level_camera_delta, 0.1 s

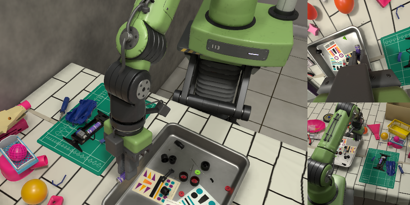R -52 544 359, -4 99 -17, -74 8 67, 13. Camera 630, 1 69 73, 100 -1 0

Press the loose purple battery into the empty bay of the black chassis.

R487497521501536494495
